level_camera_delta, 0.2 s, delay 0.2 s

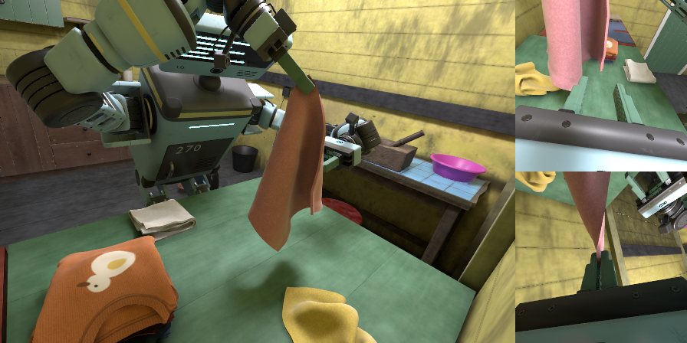R 87 31 452, 76 64 -8, 11 -1 99, 3. L 155 224 559, -78 31 -54, -55 8 83, 40. Base. Camera 1203, 5 41 91, 99 -12 0

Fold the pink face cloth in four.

R505500502500486500502 L490498492500502498500 B500500500
